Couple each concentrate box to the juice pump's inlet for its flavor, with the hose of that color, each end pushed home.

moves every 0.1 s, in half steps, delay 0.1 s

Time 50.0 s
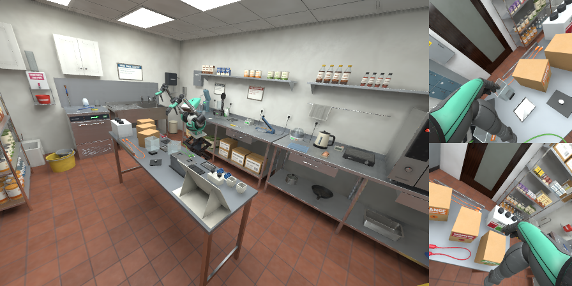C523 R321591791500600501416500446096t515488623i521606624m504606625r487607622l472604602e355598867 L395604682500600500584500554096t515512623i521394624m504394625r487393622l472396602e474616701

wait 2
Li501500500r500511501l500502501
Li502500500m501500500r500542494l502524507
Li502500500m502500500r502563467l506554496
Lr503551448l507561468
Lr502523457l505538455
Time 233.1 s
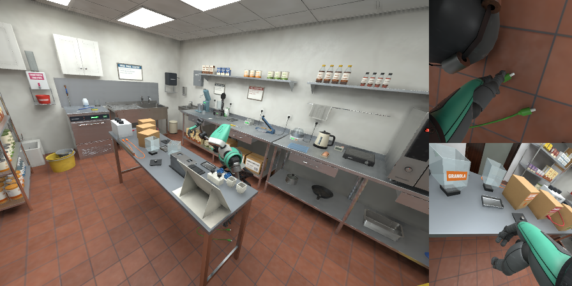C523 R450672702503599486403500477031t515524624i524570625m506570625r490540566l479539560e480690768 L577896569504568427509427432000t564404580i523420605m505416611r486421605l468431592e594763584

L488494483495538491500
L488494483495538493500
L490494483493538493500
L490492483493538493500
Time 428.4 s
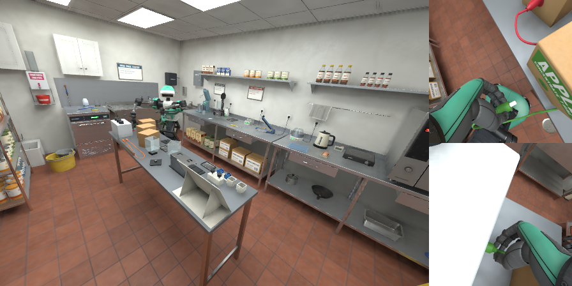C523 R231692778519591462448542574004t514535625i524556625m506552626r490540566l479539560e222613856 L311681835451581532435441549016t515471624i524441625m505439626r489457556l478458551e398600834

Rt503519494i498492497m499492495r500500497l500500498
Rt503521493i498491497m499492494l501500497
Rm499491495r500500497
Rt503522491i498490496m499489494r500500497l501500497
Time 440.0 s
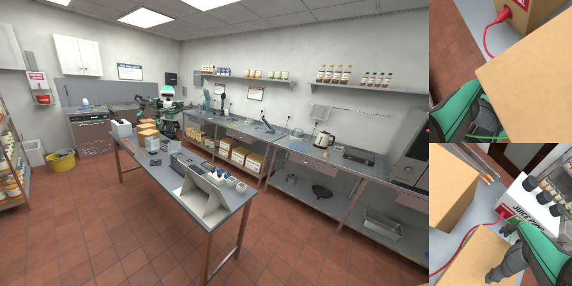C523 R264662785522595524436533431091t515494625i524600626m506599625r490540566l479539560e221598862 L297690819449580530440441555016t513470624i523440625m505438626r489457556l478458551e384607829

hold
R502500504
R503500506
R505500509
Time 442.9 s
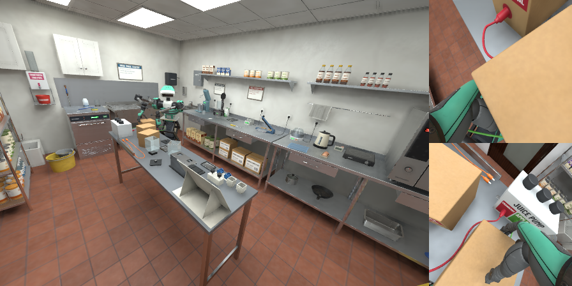C523 R266661788522595523436532430093t515494625i524601625m506602625r490540566l479539560e220597863 L296691818450581531440442555015t512470624i523441625m508439626r489457556l478458551e383607829

Ri500491502
Rm500491501 Lt507471489i498514495m497516493
Rm500490501
Ri499490502
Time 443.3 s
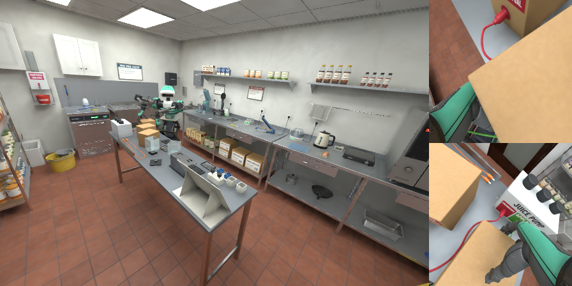C523 R266662788522595523436532430092t515494625i524601625m506601625r490540566l479539560e220597863 L296691817450581531440442555015t511470623i523441625m508439626r489457556l478458551e383607829

Lt509468486i497516493m499518491
Rm499490500 L496498500t510465484i497517492m499519490
Ri499490501 L500498504t508472490i498514495m500515493
Lt503490498i500505499m501505498
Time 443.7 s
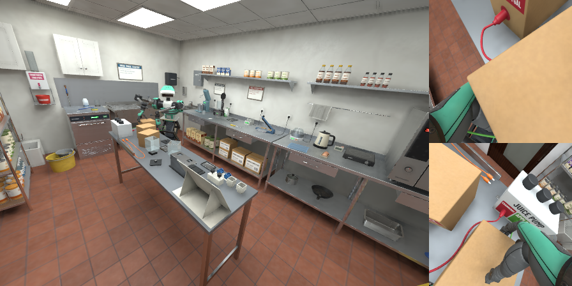C523 R266662788522595523436532430091t515494625i524600625m507600625r490540566l479539560e220597863 L295691817449581531440442555015t509470623i522442625m505439626r489457556l478458551e383607829

L500500504t499500500i501500500m501499500
Lt499501500i500499500m499499500
Lt500501500i500498500m499498500
Ri499492502 Lt500502500i500498500m500498500
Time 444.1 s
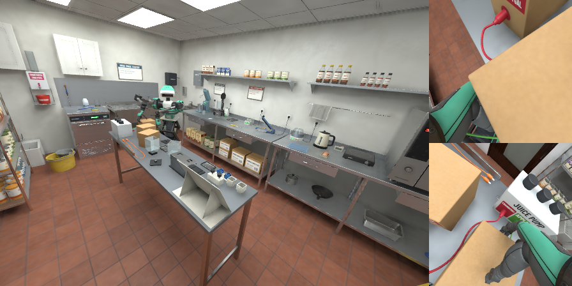C523 R266662788522595523436532430090t515494625i524598625m506599625r490540566l479539560e220597863 L295691817449581530440442555019t509472624i524440626m506437626r489457556l478458551e383607829

Lt500503500i500496500m500496500
Ri499493502 Lt500503499
Rm500493501 Lt501501500i500496500r500501502l500501501
Lt504499501r500502503l500502504
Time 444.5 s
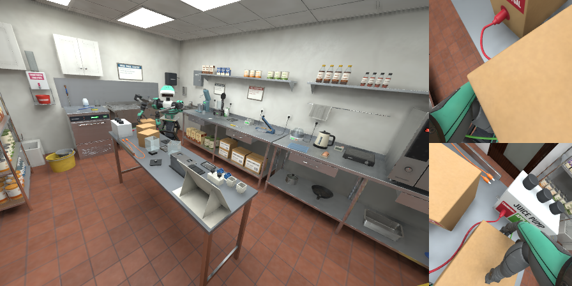C523 R266662788522595523436532430090t515494625i524599626m506599625r490540566l479539560e220597863 L295691817449581530440442555025t509475624i524436626m505434626r489457556l478458551e383607829

Lt505498501r500501503l501503504
Lm501500500r500501506l501501505
L503498506t503499500m501500499
L512498515502494498500r500501505l501500502
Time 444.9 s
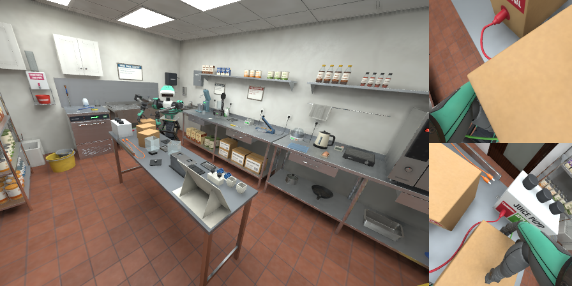C523 R266662788522595523436532430090t515494625i524599626m506599625r490540566l479539560e220597863 L295691817449581530440442555026t513474624i524434626m506433626r490459561l478461555e383607829

L522498524504490496500t501497500i500502500m500502500l501500503
L525500529509486495500t501492498i500505499m500504499
Ri500493501m499493500 L525502529511484495500t500498500i500502500m500502500r500500501l500500502
L521504526509484495500t501491498i499505499m500504499r500500499l500501500
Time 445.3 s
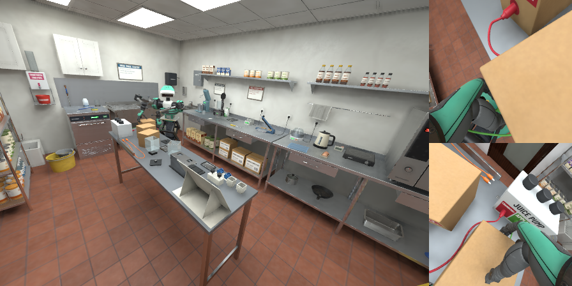C523 R266662788522595523436532430090t515494625i524599626m506599626r490540566l479539560e220597863 L298691821449581530436441549021t515471624i524436625m506435625r490460565l479461559e385607829

L516502522506488497500t501488497i499506498m500505498r500500497l500500497
Ri499493501 L509500513t500502501i500498500m500499500r500500501l500500501
Lt499507502m500497501l500500501
Lt499509502r500500502
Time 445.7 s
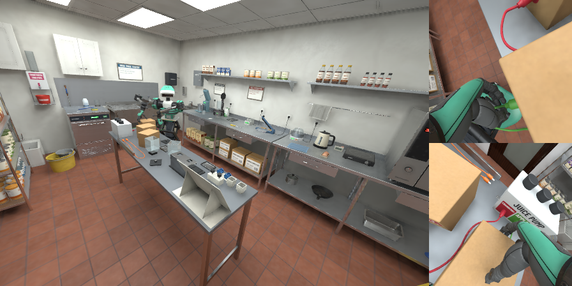C523 R266662788522595523436532430090t515494625i524599625m506599625r490540566l479539560e220597863 L301691825448580529431440541008t516463622i523441624m506439624r490460564l478461558e387607829

L502498504500498500500t500497501i500503501m500503501
Rm500493500 Lt500494500i500504500m500504500
L500498502500500500500t500493500i500505500m500505500
Lt500494500i500506500m500505500
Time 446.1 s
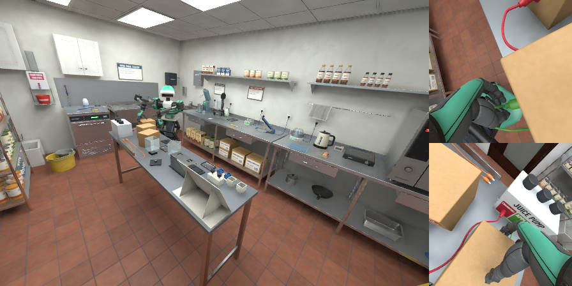C523 R266662788522595523436532430090t515494625i524599625m506599625r490540566l479539560e220597863 L302692825448580529430440540013t515467625i523439626m506439625r490460566l478461559e387607829

Ri500494501 Lt500495500m500505500
Lt500495500i500506500m500505500
Lt500494500i500507500m500506500
Lt500492499i500501499m500507499
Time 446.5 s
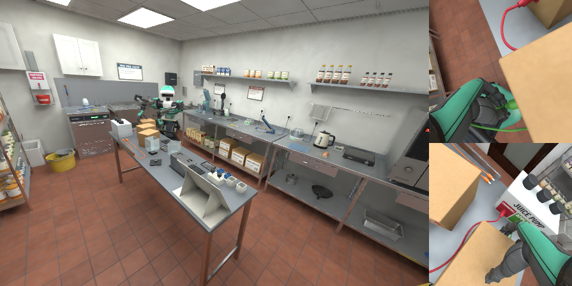C523 R266662788522595523436532430091t515494625i524599625m506599625r490540566l479539560e220597863 L301692825448580529430441540004t515462625i524444626m506443626r490460566l478461559e387607829

Rm500493501 L502498502t500496499m500508499
Ri499493501 Lt500494498i499503499m500504498
Lt501480493i498513497m499510495r500500498l501500499
Lt503465484i496519493m498515490r500500497l501500497
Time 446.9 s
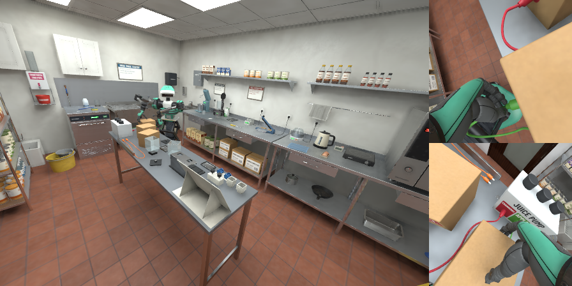C523 R266662788522595523436532430091t515494625i524599625m507600625r490540566l479539560e220597863 L301691825448580529430440540003t515463626i524444626m507446627r490460566l478461559e387607829

Lt505457476i494523489m497520487r500500497
Lr500500497l501499497
Lm499517489r500500497l501499497
Ri499494502m499493500 Lm498516491r500500497
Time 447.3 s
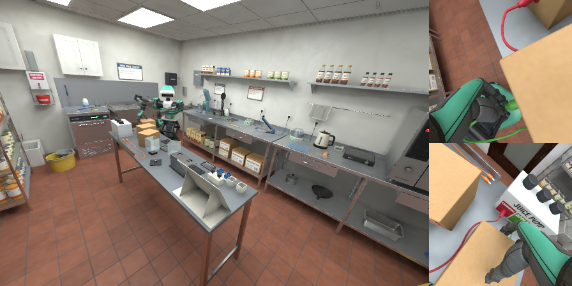C523 R266662788522595523436532430091t515494625i524599625m507599625r490540566l479539560e220597863 L301692825448580529430440540000t515458624i525446626m506450624r490460563l479461556e387607829

L500498502t504468483i494520491m498513493r500500497l500500498
R507500509 L498496502t503476489i495516493m499509495r500499497l500500498
R509500509 L496494500t502481492i496513495m499507497l500500498
R509500511 L492494495t502477490i495515494m498508496r500499498l500499498
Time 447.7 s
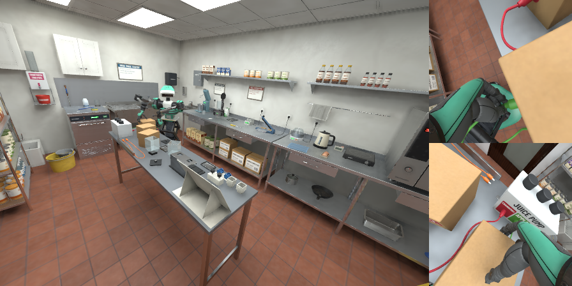C523 R266662788522595523436532430091t515494625i523600626m506600625r490540566l479539560e220597863 L301691825448580529430441540000t516458624i526445627m508450624r490460559l479460553e386607829

R511500511 L491496491t502473488i496518493m498510495r500499498
R513502513i499491502 L489498489t503470485i495519492m498512493
R513502513i499490502 L489496487t504466482i494521490m497513492r500499499l500499499e488498499
R513502513i500488502m500488501e500496502 L486496484t505463479i493523489m498515491r499499499e486494499
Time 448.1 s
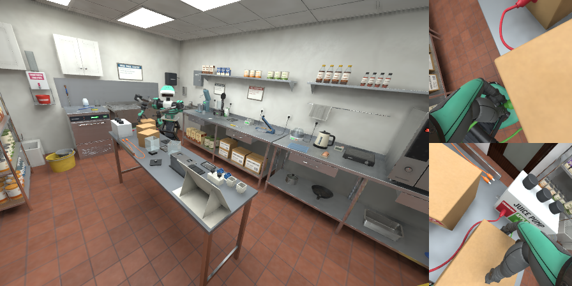C523 R267662789522595523436531430094t515494625i523603625m506603625r490540566l479539560e220597863 L300691824449581530430441540000t515458624i525445627m507450624r490459557l478459551e385607829

R511502513i500486502m500486501e502494500 L486496484t507463479m499515491r499498499
Ri499485502m500485501e502492500 L484490484
Ri499483503m499483502 L484496484
R511502511i499482503m499482501 L482496482i494524489
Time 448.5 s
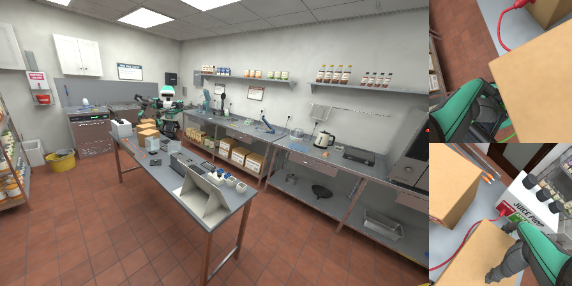C523 R267662789521595523435531430096t515494625i524605624m507605624r490540566l479539560e220596864 L300691823449581530430441540000t513455623i524445627m506450624r490457556l478458551e384607829

Ri499481503m499480501 L482494480
Ri498479503m499479501
Ri498479504m499478501
Ri498478504m499478501
